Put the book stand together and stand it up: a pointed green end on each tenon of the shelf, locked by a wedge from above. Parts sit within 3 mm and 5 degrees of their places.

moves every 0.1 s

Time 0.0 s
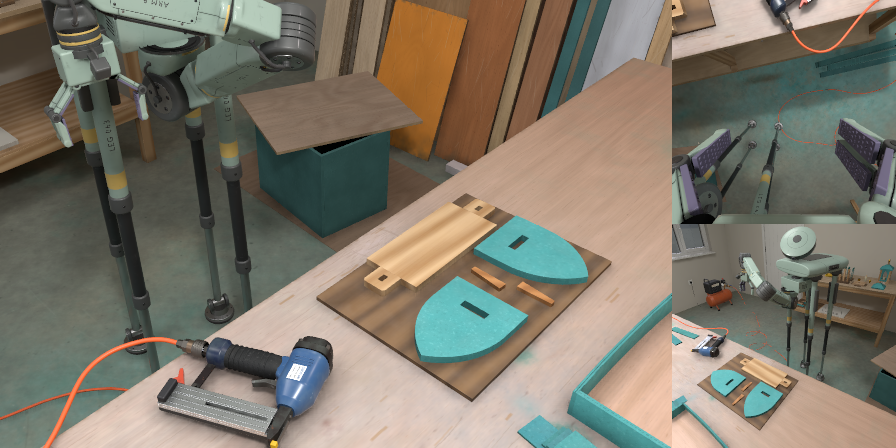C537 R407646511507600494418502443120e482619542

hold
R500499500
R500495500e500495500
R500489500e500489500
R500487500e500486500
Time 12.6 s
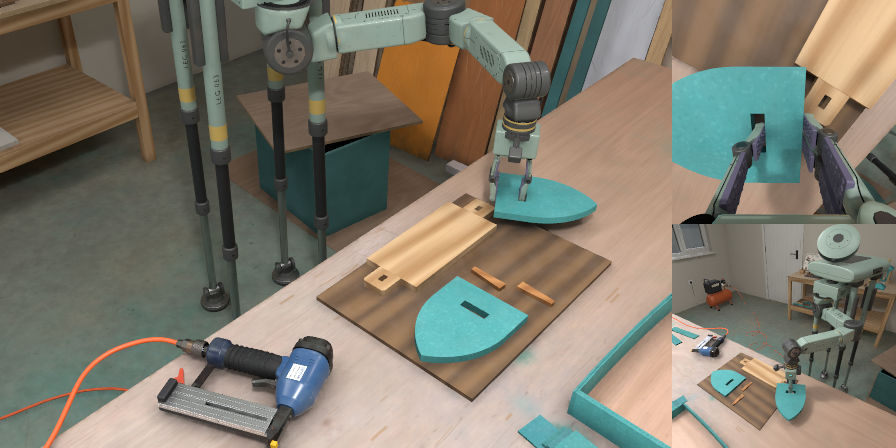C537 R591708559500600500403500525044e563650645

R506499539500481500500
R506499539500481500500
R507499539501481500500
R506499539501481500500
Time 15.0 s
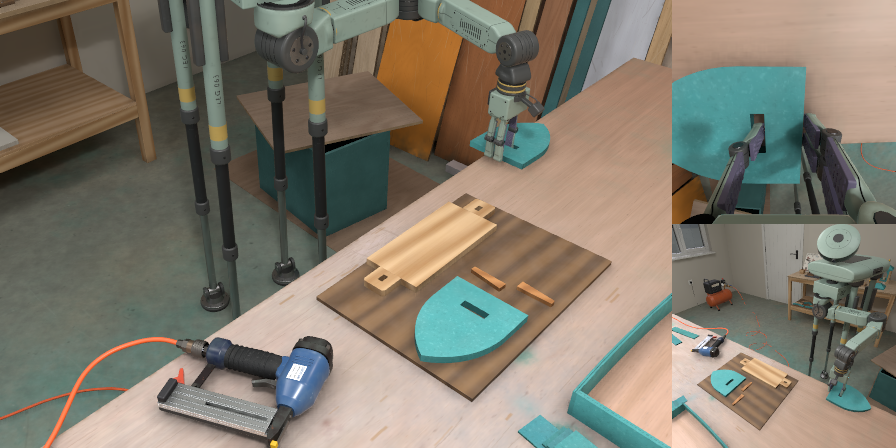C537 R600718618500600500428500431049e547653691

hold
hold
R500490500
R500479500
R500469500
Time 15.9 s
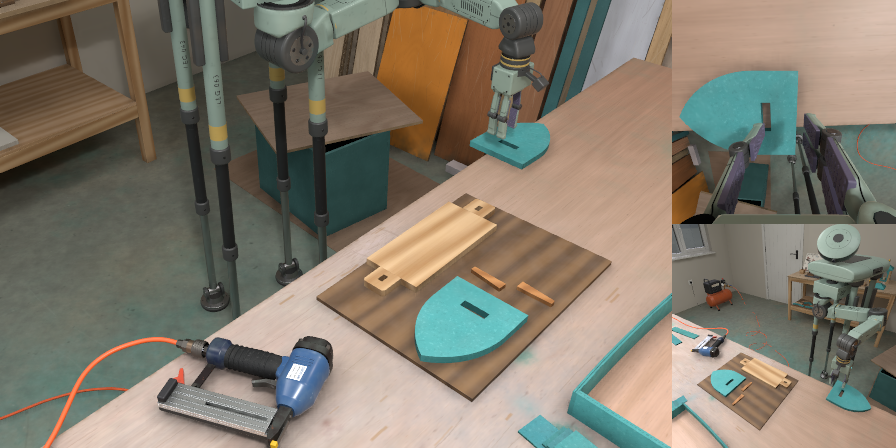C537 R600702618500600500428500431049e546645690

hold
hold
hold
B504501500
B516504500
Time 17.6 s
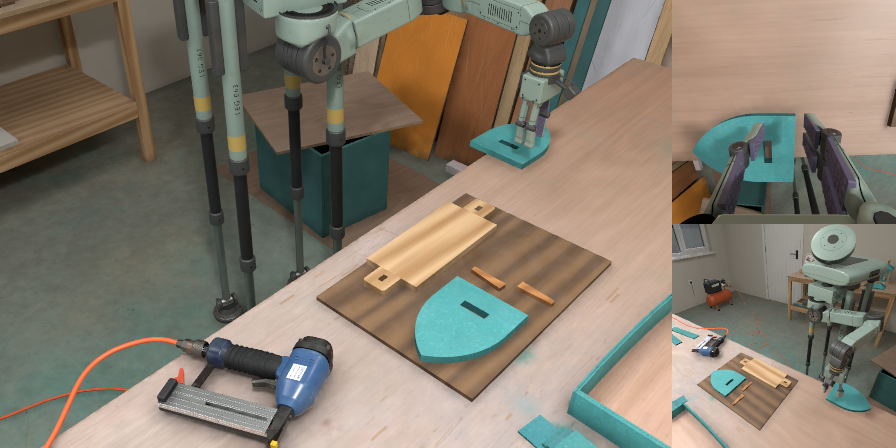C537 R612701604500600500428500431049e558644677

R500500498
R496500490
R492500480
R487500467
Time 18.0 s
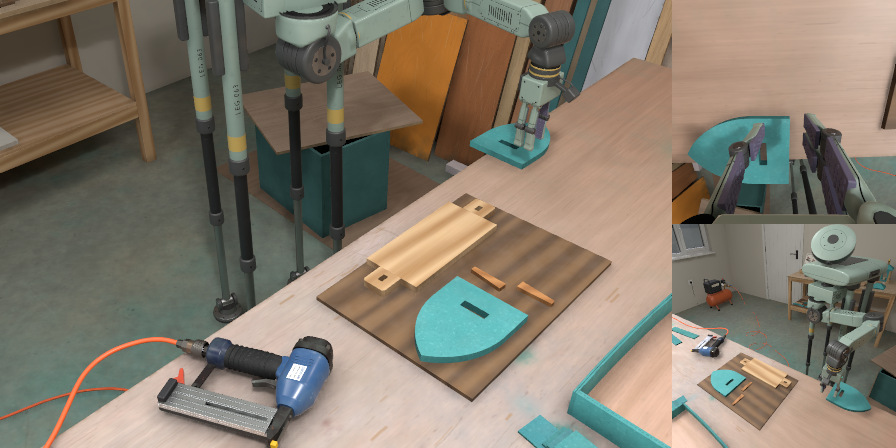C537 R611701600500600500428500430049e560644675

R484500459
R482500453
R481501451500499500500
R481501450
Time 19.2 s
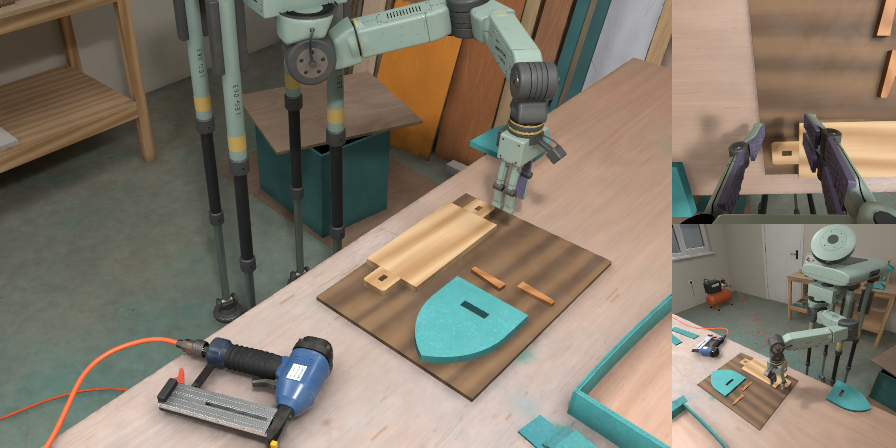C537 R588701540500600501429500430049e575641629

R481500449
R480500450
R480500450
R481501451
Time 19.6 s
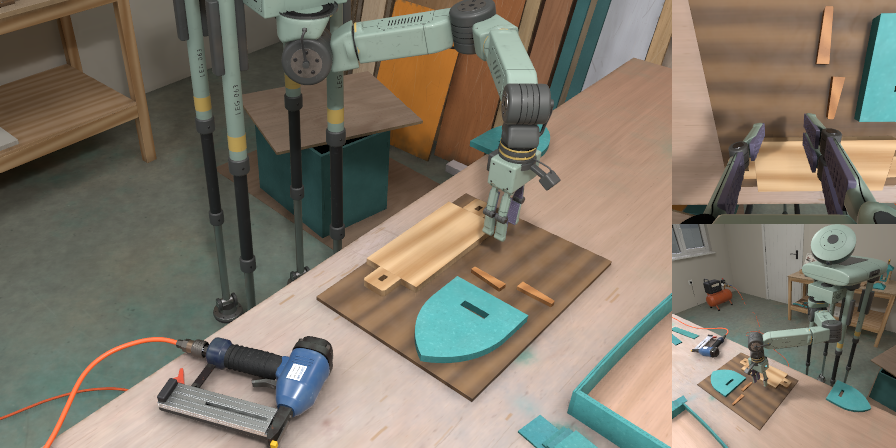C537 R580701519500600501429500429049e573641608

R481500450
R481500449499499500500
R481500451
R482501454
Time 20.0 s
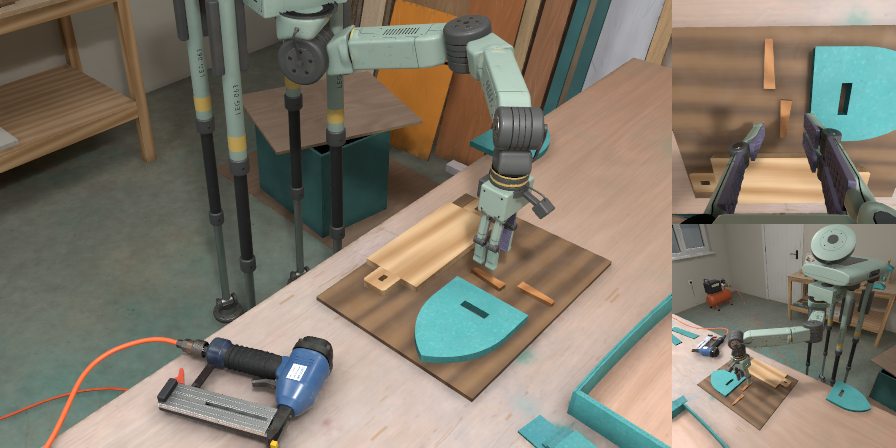C537 R572701498499600501430500429049e567643587

R484501459
R488501469499500499500
R492500478
R497500489
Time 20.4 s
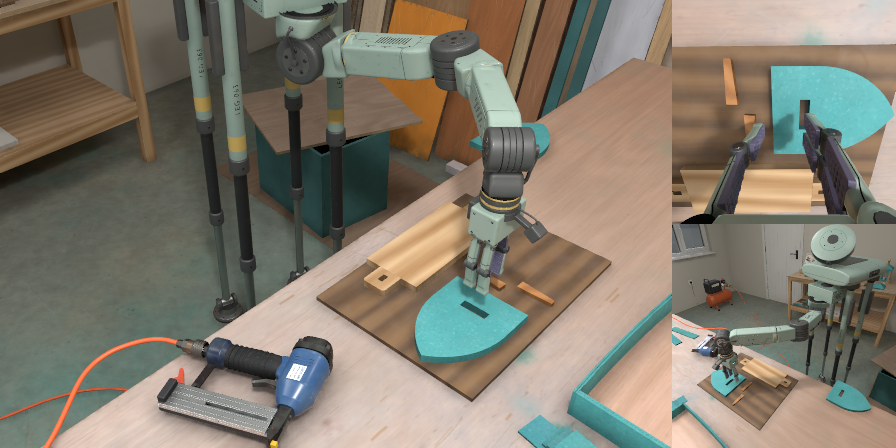C537 R567702484500600500430500429049e560644574

hold
hold
hold
hold
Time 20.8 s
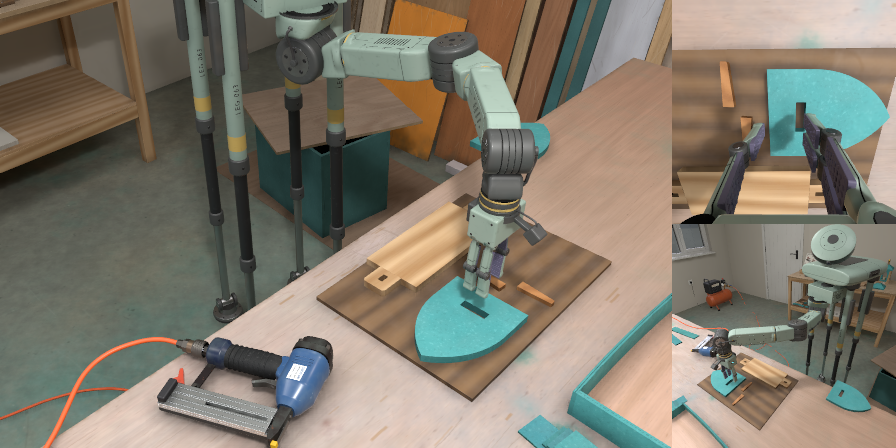C537 R567702483500600500430500429049e559644573

hold
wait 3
R501500501
hold
hold
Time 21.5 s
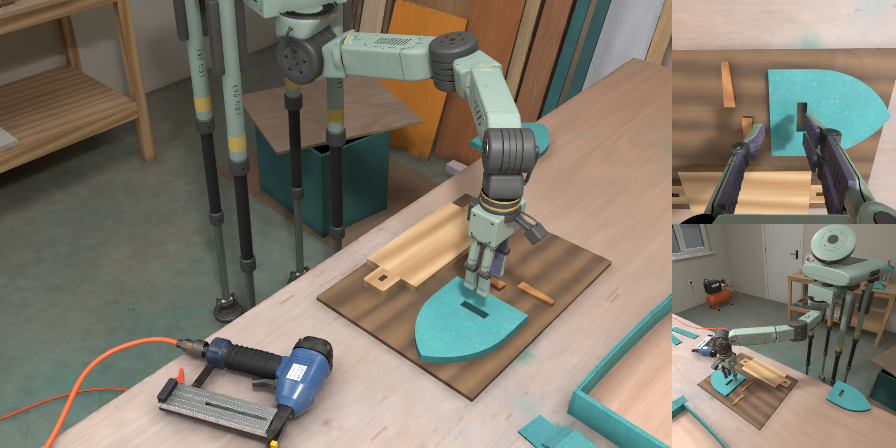C537 R567702483500600500430500429049e560644573

hold
R500509500
R501519501
R502524501500499500500
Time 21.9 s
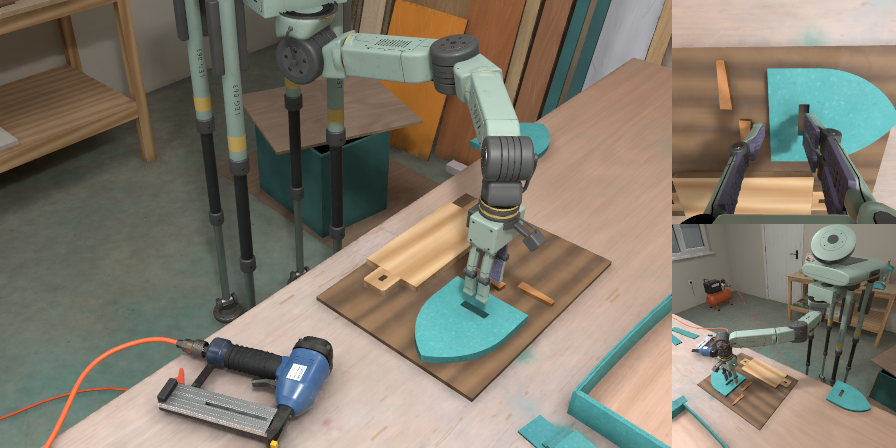C537 R567706483500600500430500429049e560646574

R502522501
R501517501
R500513500
R500511500
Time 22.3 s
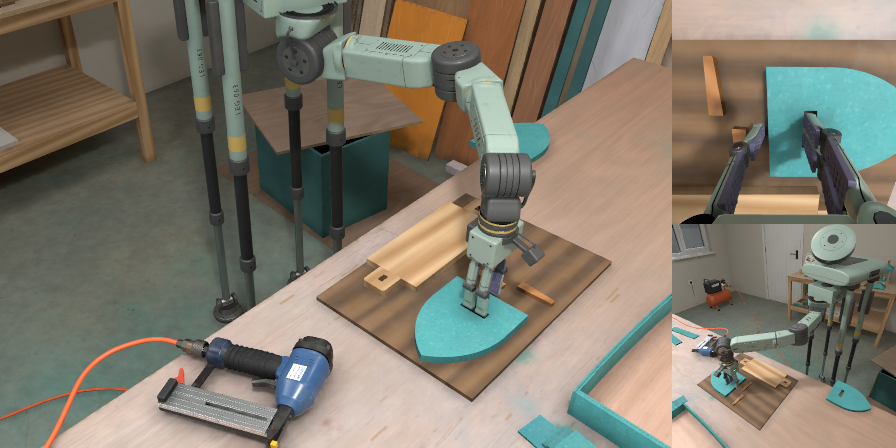C537 R568713484500600500431500428049e561650574

R499509500
R500505500
R500502500
hold
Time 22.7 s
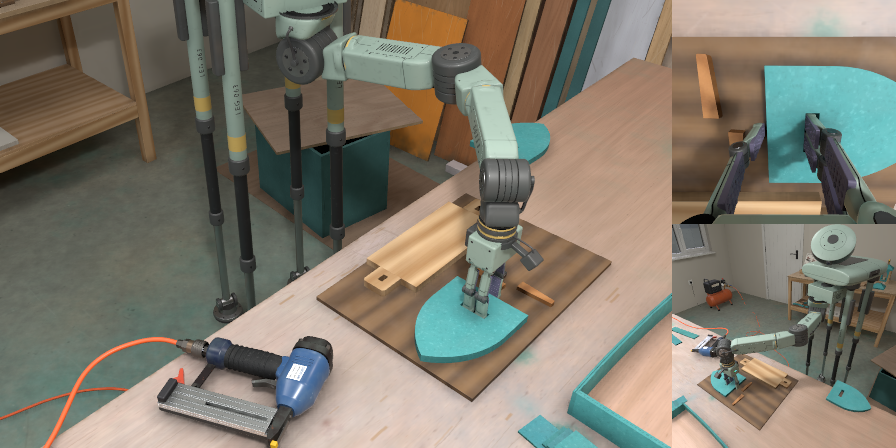C537 R568715484500600500431500428049e561651574

R500500500500500500460
R500500500501500500460
R500500500501500500460
R500500500500500500460
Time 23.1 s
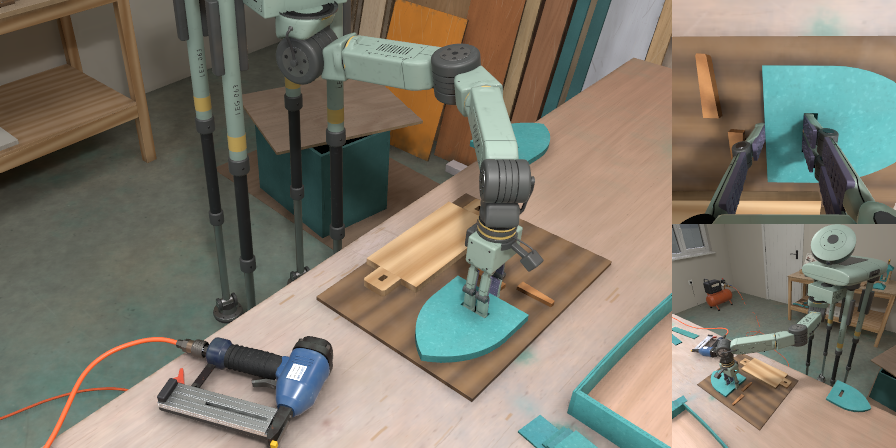C537 R567715484500600501431500428044e561651573

R500500500500500500490
R500500500500500500490
R500500500500500500490
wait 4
R500489500
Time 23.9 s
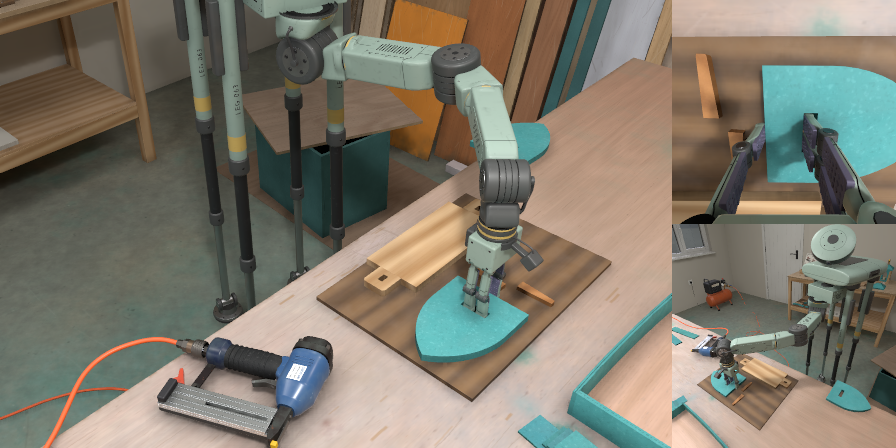C537 R568715484500600500431500428044e561651574

R500479501500501500500
R502479503499507500500
R504488505499514501500
R506496507500518501500
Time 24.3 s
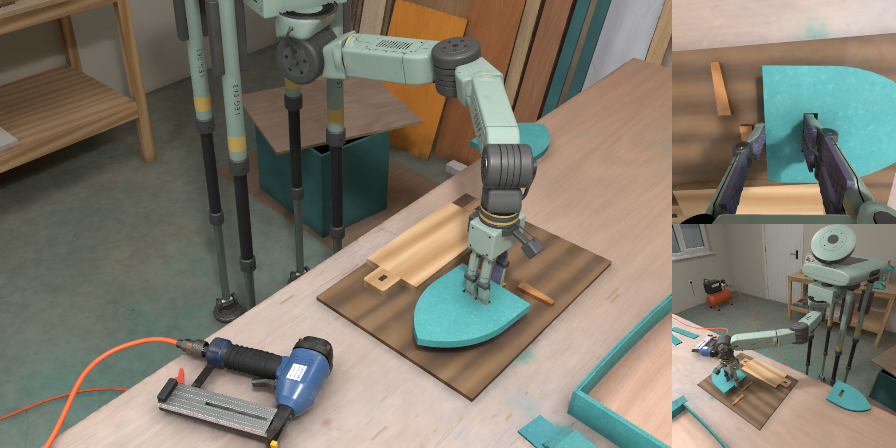C537 R568709485500600500423500436044e561648575

R506498507500519500500
R505499508500519500500
R505499508500520501500
R506499508500520501500
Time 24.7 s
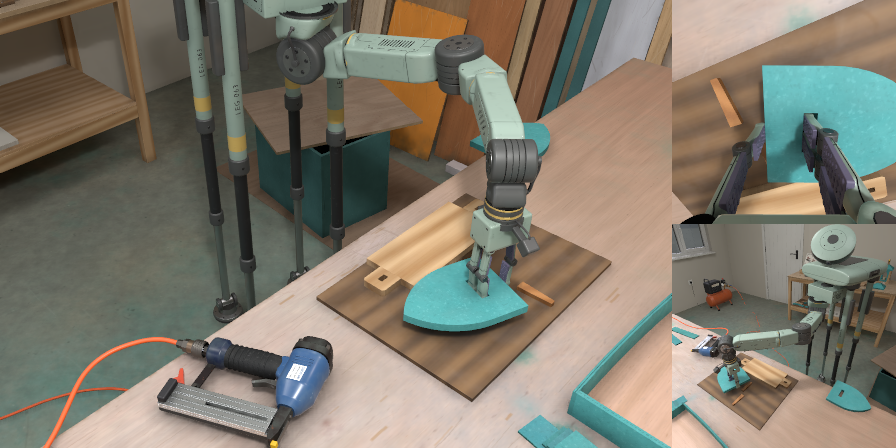C537 R570708488500600501408500460044e563648578

R506499508499519501500
R505499508499519501500
R505499508500520501500
R505499507500520500500
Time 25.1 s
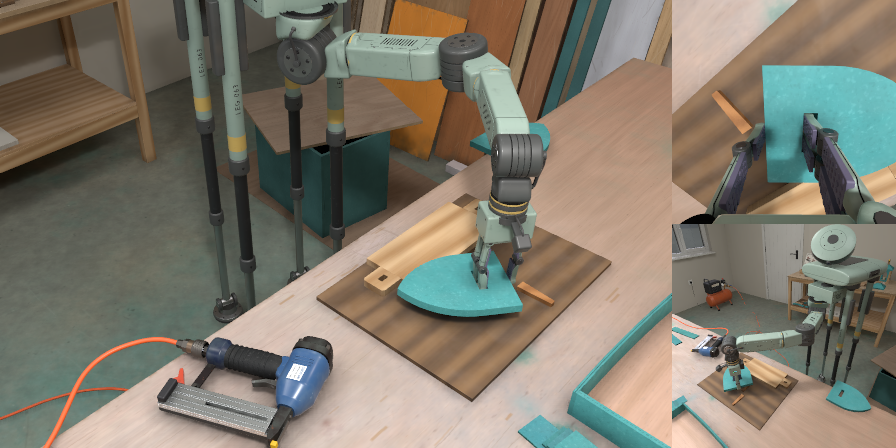C537 R573708491500600500401500488044e565648581

R506499507500519500500
R506499508500519501500
R506499508500520501500
R505500508500520501500
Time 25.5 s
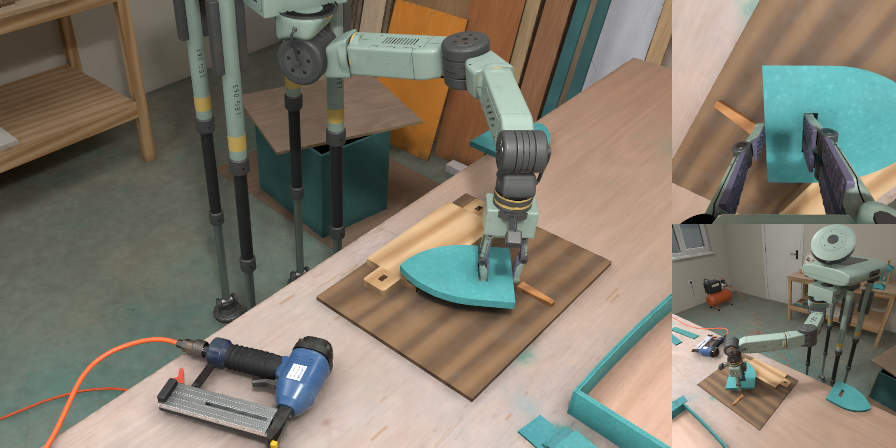C537 R575708494500600500401500516044e567648584

R505499508500520501500
R505499508500519501500
R505499508500520500500
R506499508500520500500
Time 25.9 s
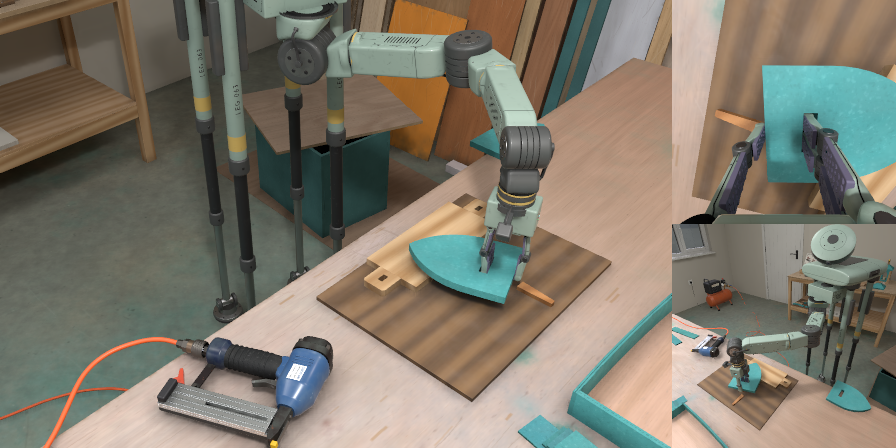C537 R577708498500600500410500544044e569649588

R506499508500520501500
R505499508501519501500
R505499508501519500500
R506499508500520500500
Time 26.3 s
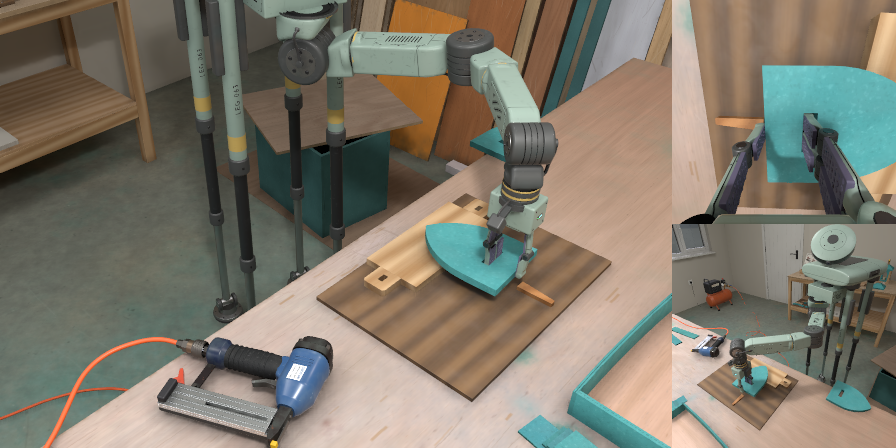C537 R580708501500600501426500568044e570649591

R506499508500520501500
R506499508500520501500
R505499507500520501500
R505499507501520500500
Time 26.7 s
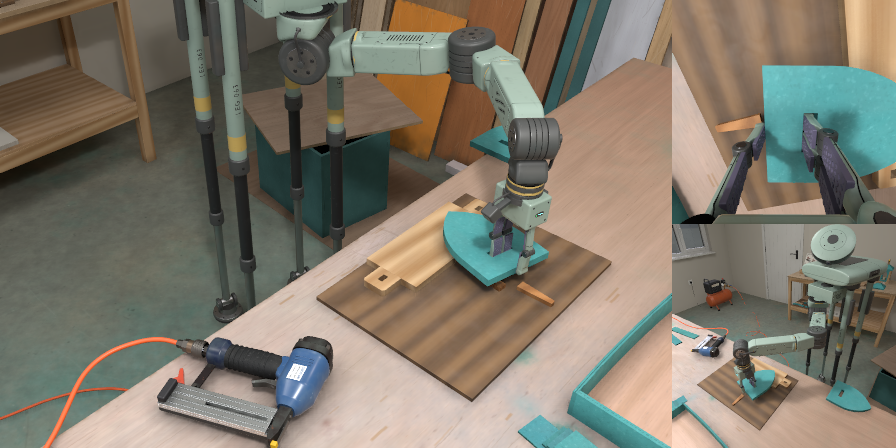C537 R582708504500600500446500584044e571650594

R505499508501520500500
R506499508501519500500
R506499509500519501500
R505500508500519501500
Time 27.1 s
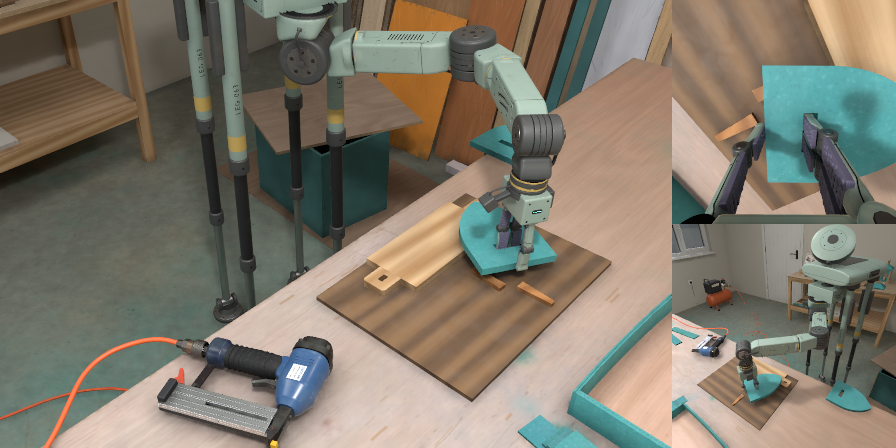C537 R585708508500600500476500597044e572650597

R505500508501520500500
R505499508501520500500
R505499508501519500500
R506499508501519500500
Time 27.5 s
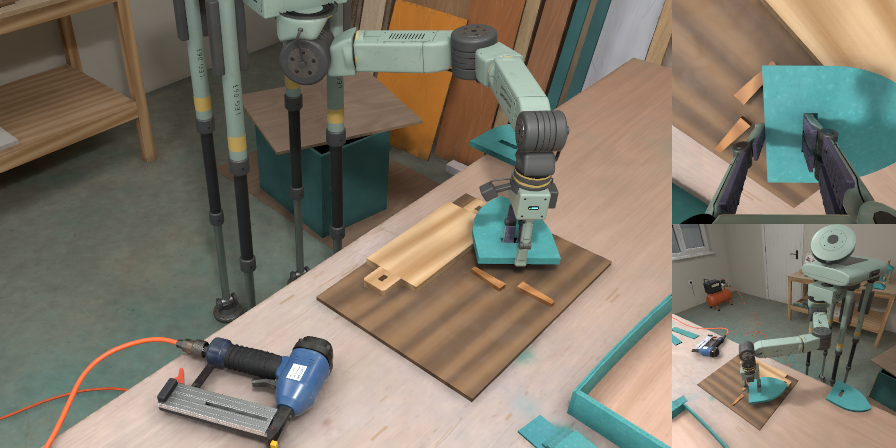C537 R587708511500600500505500600044e573651600

R506499508500520500500
R506499508500520500500
R505499507501520500500
R505499507501520500500
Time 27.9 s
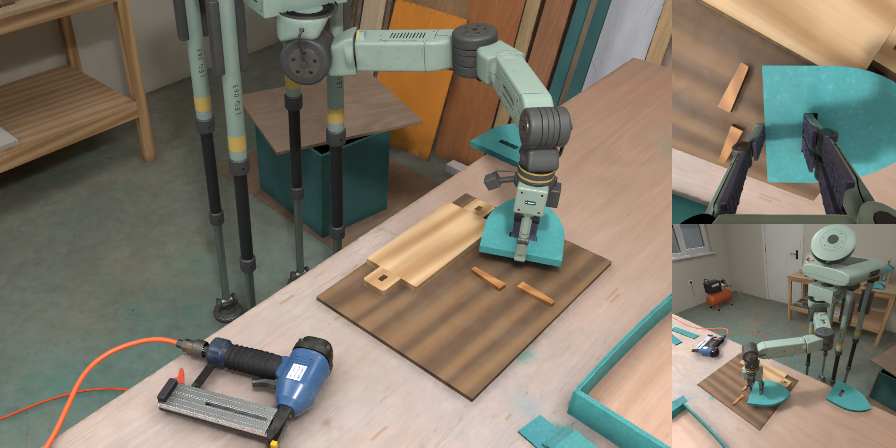C537 R589708514500600500534500594044e574651603

R505499508501519500500
R506499508500519500500
R505500507500519500500
R504506506501515500500
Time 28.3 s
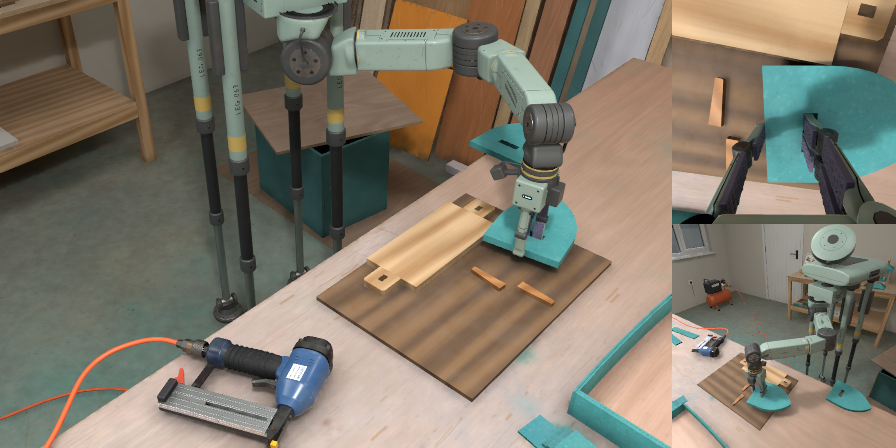C537 R591709517500600500559500581044e575652606

R503513505501510500500
R502516502501505500500
R501513501500502499500
R500507500
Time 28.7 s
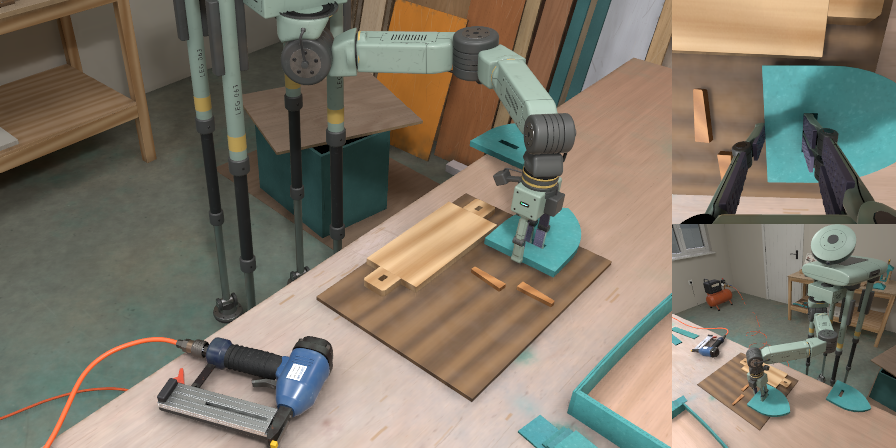C537 R592714518500600501566500575044e575655607

hold
hold
R499499500
R499500500500500500510
R500500500500500500505
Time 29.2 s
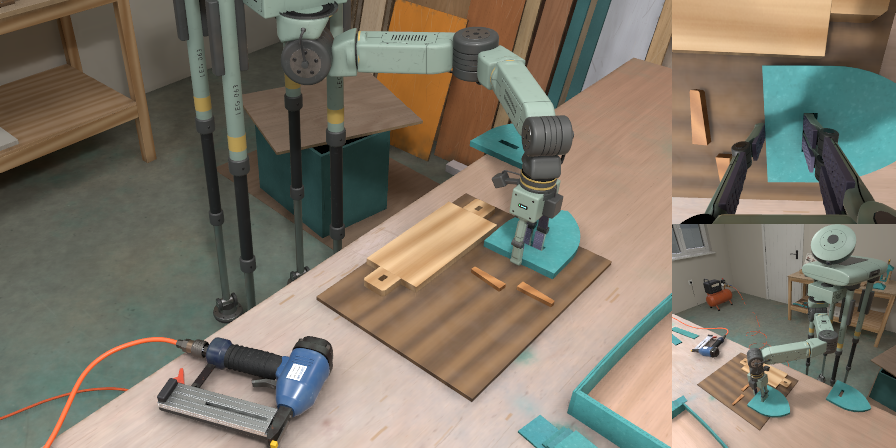C537 R592715518500600500566500575047e575655607

hold
hold
hold
hold
R500490500
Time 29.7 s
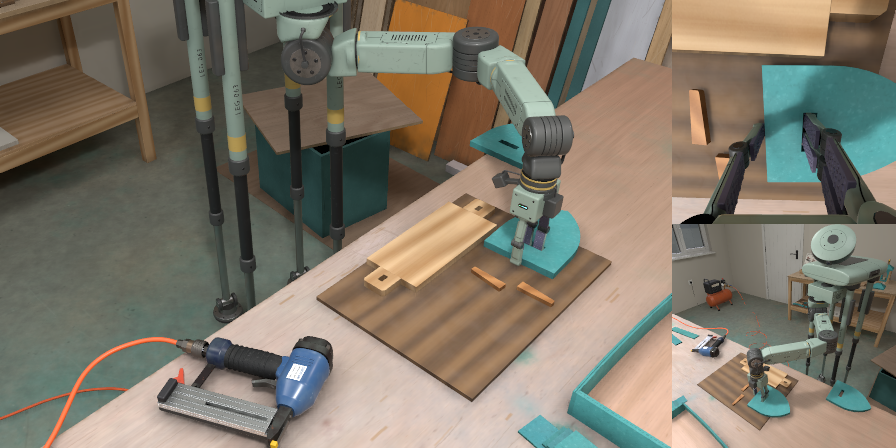C537 R592715518500600500566500575049e575655607

R498480500500499500503
R491477498500495500503
R482483495500489500503
R475491492500484500500
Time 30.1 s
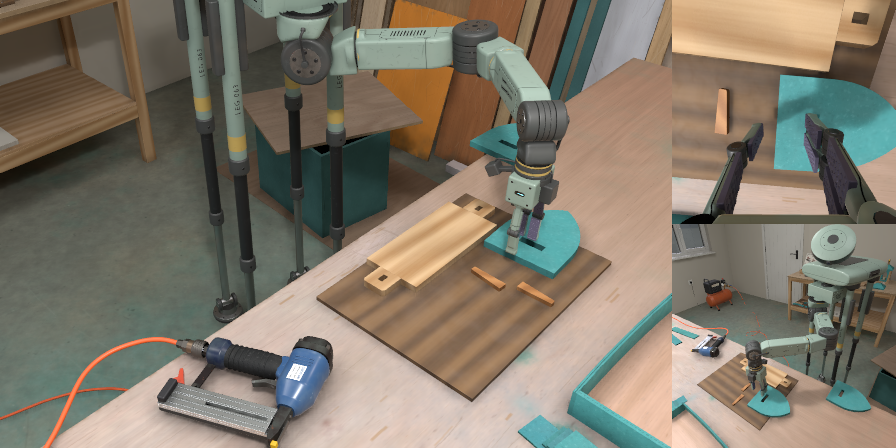C537 R587707517500600500558500581053e575651607

R471496492500482500504e499500494
R469497492500481501500e499501493
R469498491500480501500
R470498491500481500500
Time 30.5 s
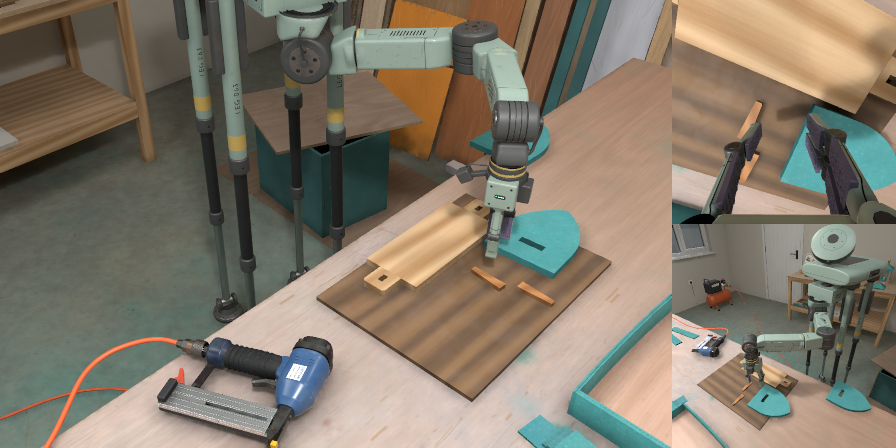C537 R576706514500600500537500593056e574650604

R470498492500481500504
R470497492500481500500
R470497491500481500504
R470498491500481500500
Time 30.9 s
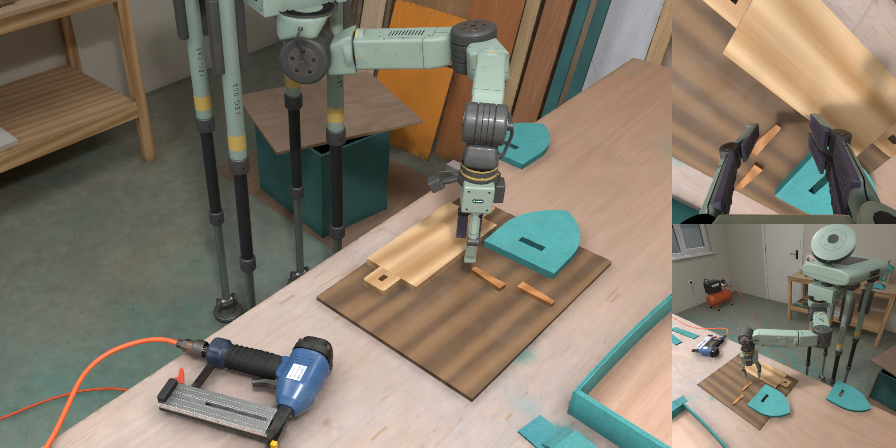C537 R562705510501600500507500600063e573648600

R470498492500480501500
R469497492500480501500
R470497492500481500504
R469498491500481500500
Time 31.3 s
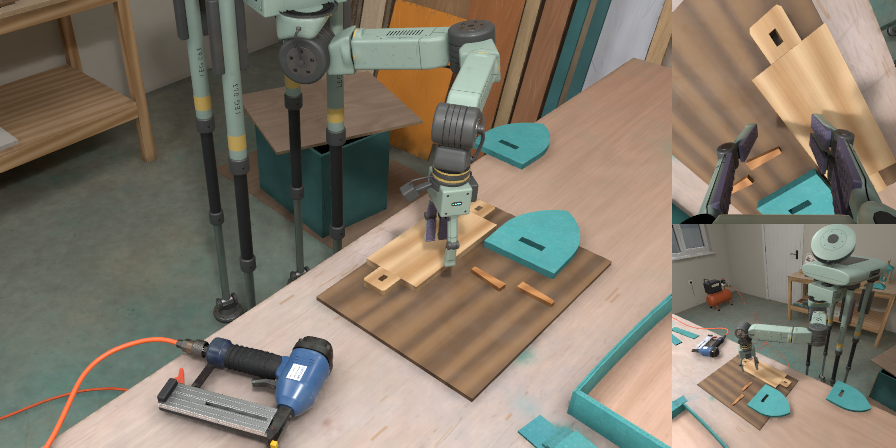C537 R549704506500600500478500598067e571646595

R470498491500481500503
R470498491500480500500
R470497492500480500500
R469498492500481500500
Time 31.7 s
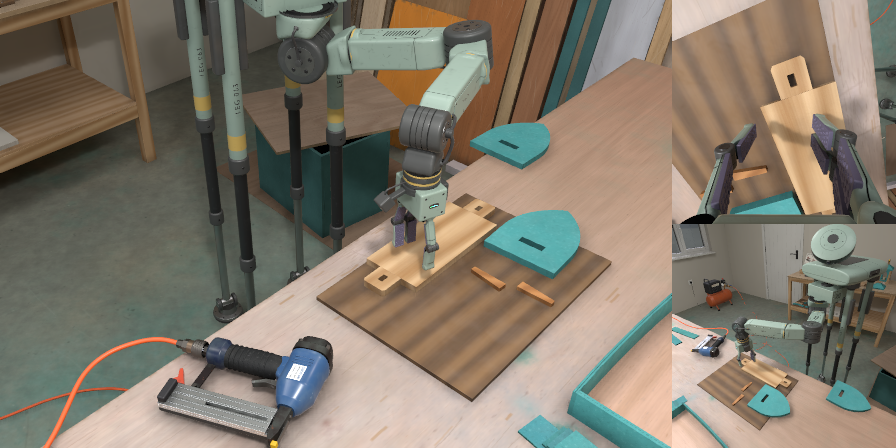C537 R537703503500600500452500588069e568644588

R470498491500481500500
R472498492500482501500
R474497493500483501500
R481498495500488500500
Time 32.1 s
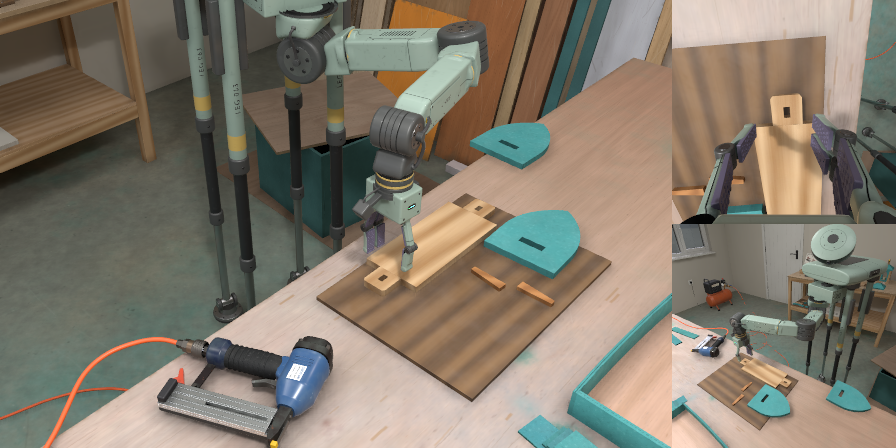C537 R525702499500600501431499573069e564642581

R487499496500492500500
R494500498500496500500
hold
R500500500
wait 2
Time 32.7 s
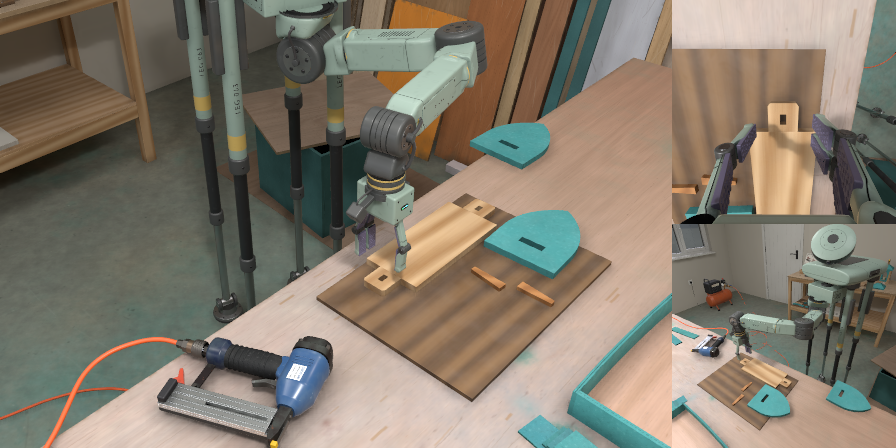C537 R523702499500600501428500569069e563641579

hold
hold
R500510500
R500520499499500500500
R500526499
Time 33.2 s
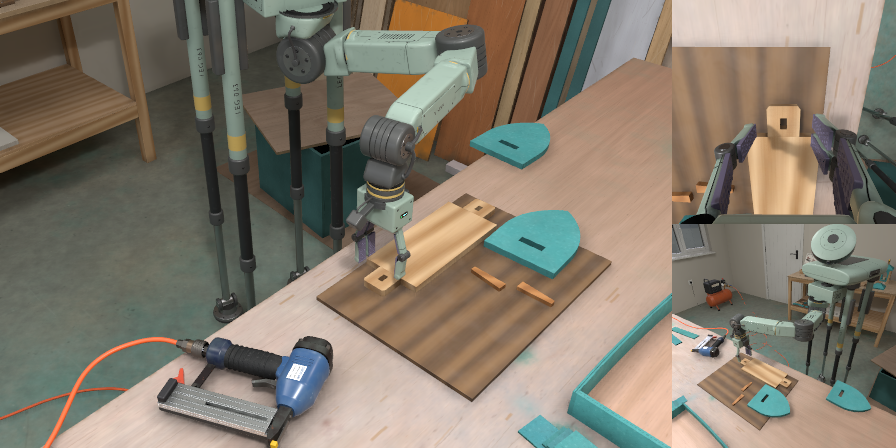C537 R523707498500600500428500569069e563643579

R500524500
R500522500
R500517500
R500509500
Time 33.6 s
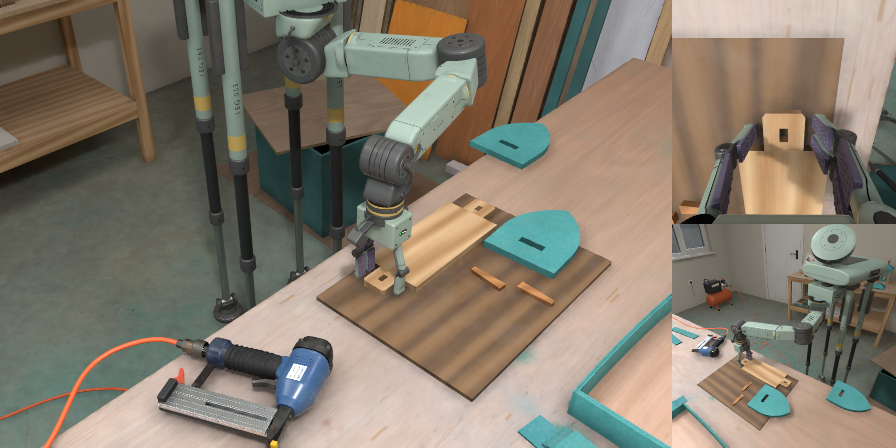C537 R523715498500600500428500569069e564647579

R500503500
hold
R500500500500499500460
R500500500500499500460
R500500500500500500460
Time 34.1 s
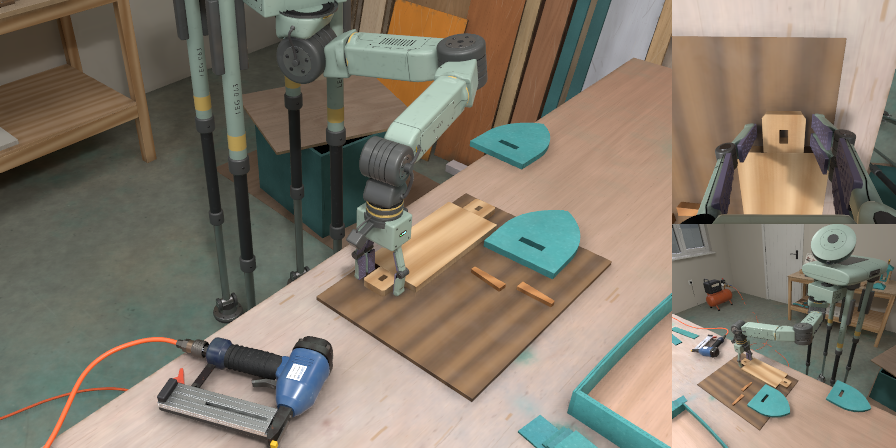C537 R523715498500600500427500569066e564647579

R500500500500500500460
R500500500500500500460
R500500500500500500460
R500500500500500500490
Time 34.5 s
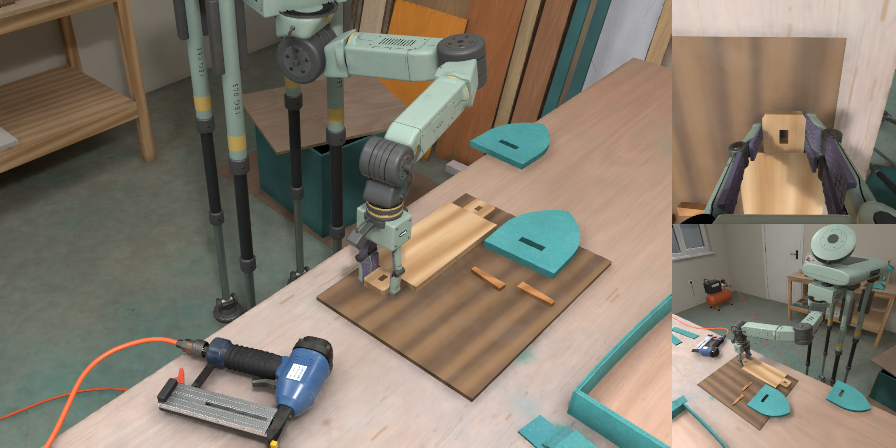C537 R523715498500600500427500569050e564647579

R500500500500500500490
R500500500500500500490
hold
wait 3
R500489499497500503500
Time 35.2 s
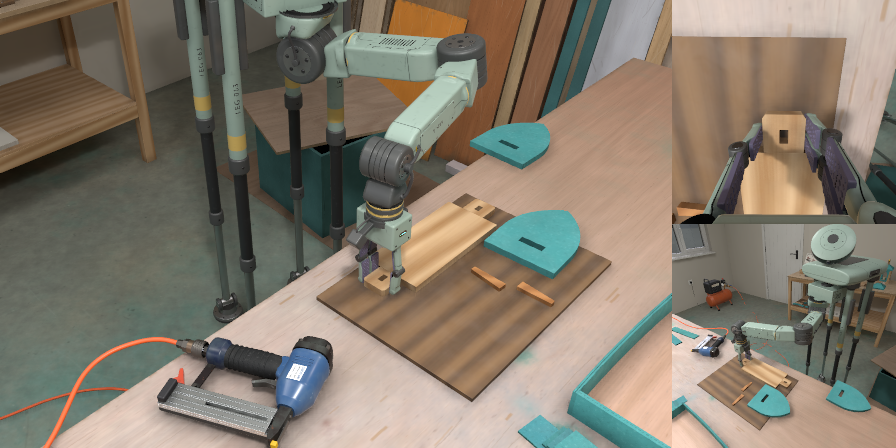C537 R523715498500600500427500569050e564647579

R499477499494500506500
R498463498491500509500
R497455498489500511500
R497451496488500511500
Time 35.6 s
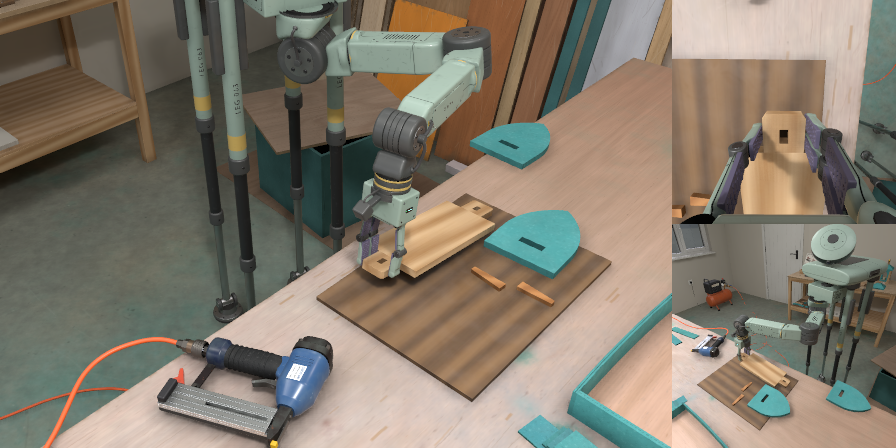C537 R522702497489599488427500569050e568646587

R497451496488500512500
R497452495488500512500
R497452495487500512500
R497451495487500513500
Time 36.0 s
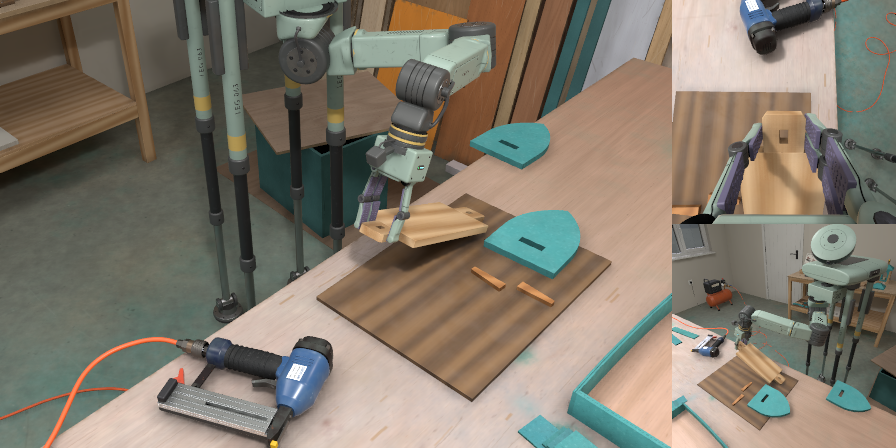C537 R521684496474592472427500568050e571646596

R497453495487499513500
R498455494486499513500
R497457495486499513500
R497459496486499513500
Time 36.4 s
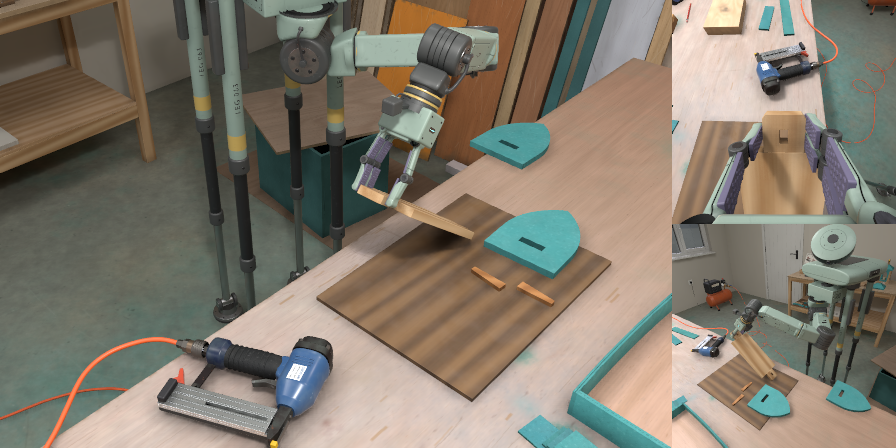C537 R520662493456576452426500567050e574650602

R498463496486499513500
R498465496486500513500
R499467498486500512500
R502465503488499511500
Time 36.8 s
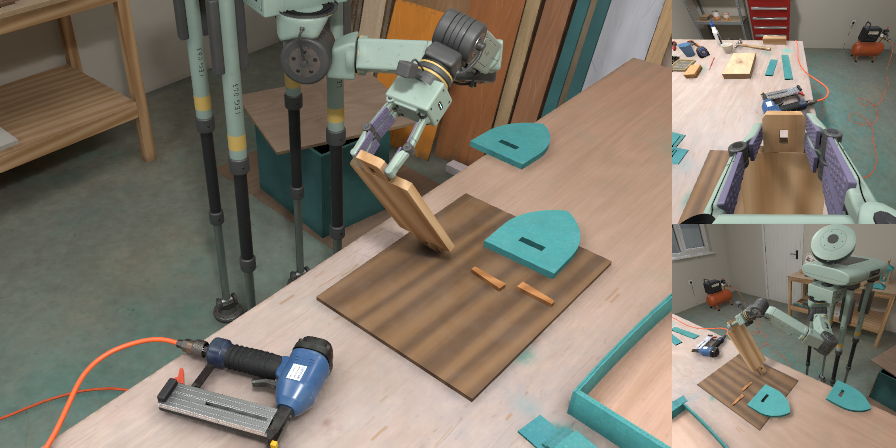C537 R519648492444555438426500567050e575659605

R509464509491499508500
R520469511495500505500
R530477510496500503500
R538486508498501502500
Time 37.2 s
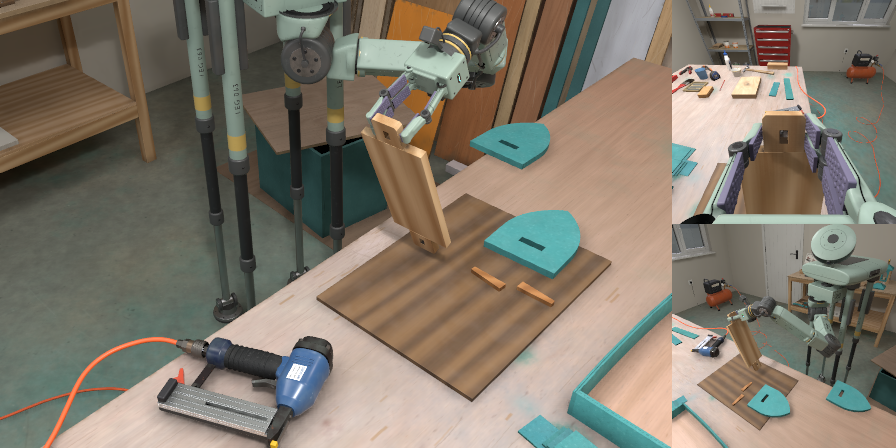C537 R526635496440544432425500566050e576661609

R544492507499500502500
R547495507499500501500
R545497506
R544498506499500501500
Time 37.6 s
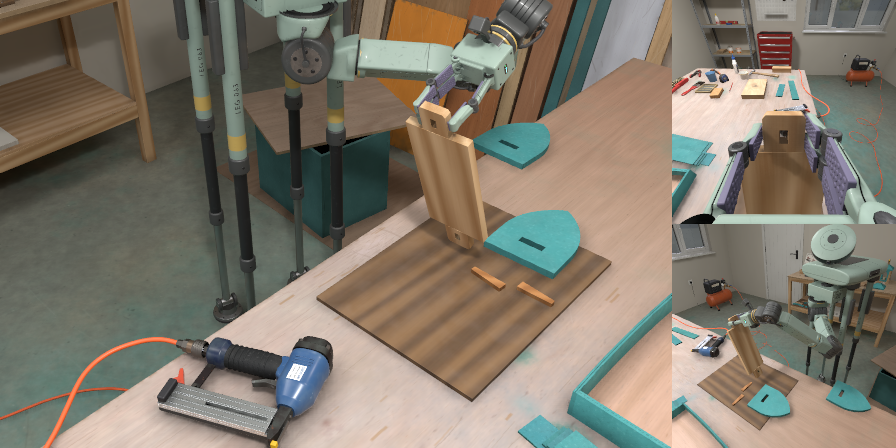C537 R545632499439541432425500567050e576663611

R545499506
R546499507499500501500
R546499507499500501500
R545500506499499501500
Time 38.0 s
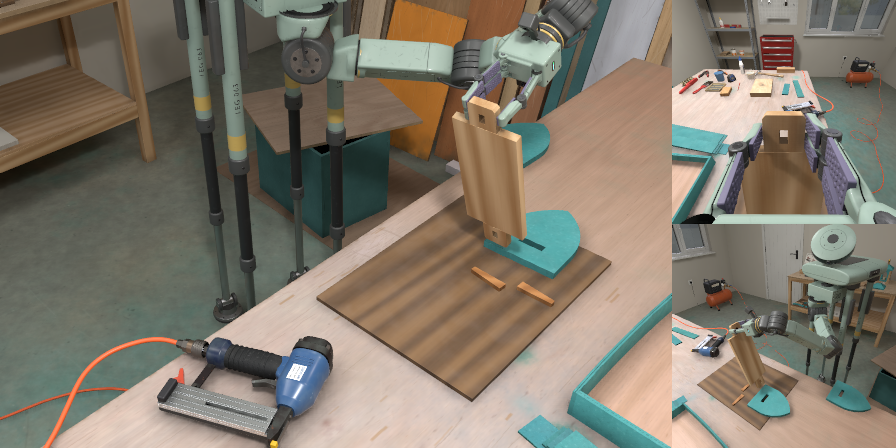C537 R564632502438539431426500567050e576663611

R541501505499499501500
R533501505
R523500503
R512500501500500500500
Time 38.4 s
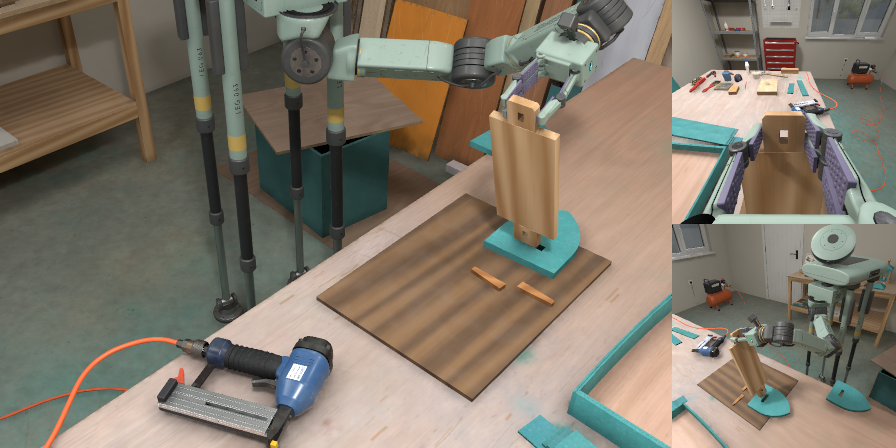C537 R578633504438537431425500566050e576661610

hold
hold
hold
R500499501
hold
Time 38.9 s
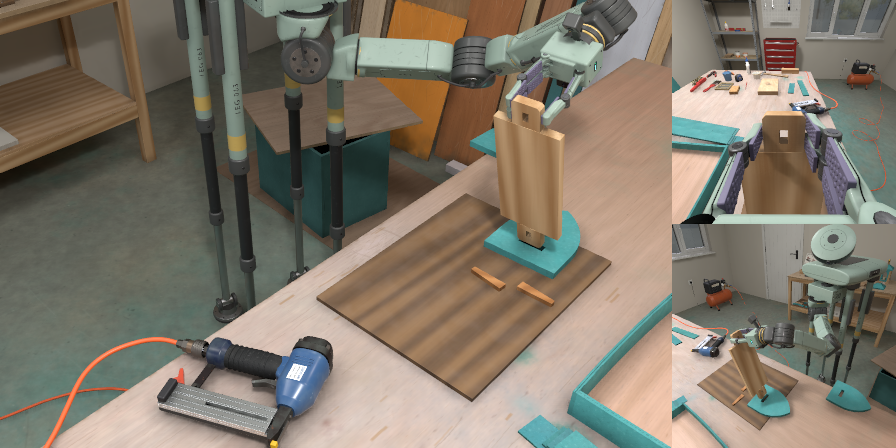C537 R579633504438537431425500567050e576661609

hold
hold
R504502505500499499500
R507505509501499499500
R507507508
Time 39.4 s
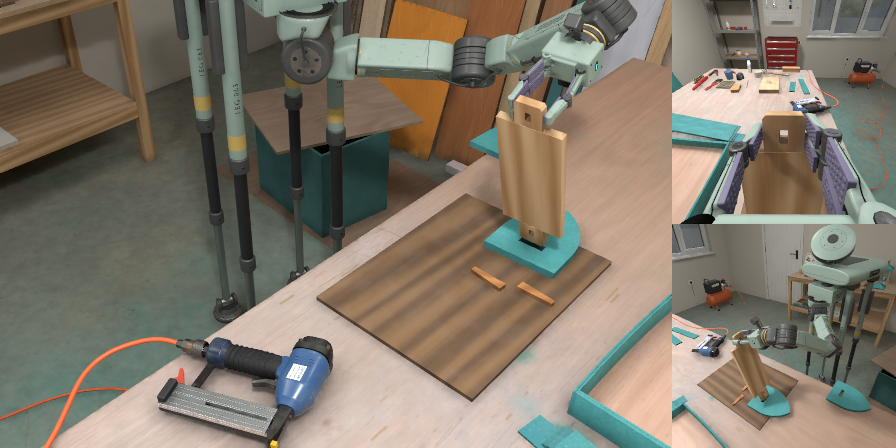C537 R581634506439538430425500566050e576661611

R503507503
R500505499499500500500
R499501499498500501500
R502498503498500502500
